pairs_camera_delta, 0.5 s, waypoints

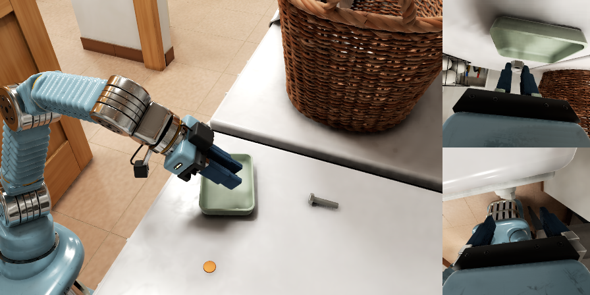R -345 380 510, 1 70 71, -38 66 -65, 94. L 19 47 663, 76 49 42, 7 -71 70, 22. Camera 1489, -1 -70 -71

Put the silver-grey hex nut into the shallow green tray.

R: position x=+0 y=+0 z=-1 | L: position x=-4 y=-2 z=+4 rotation rx=-0.4 ry=+0.1 rz=-0.2 grip=-9
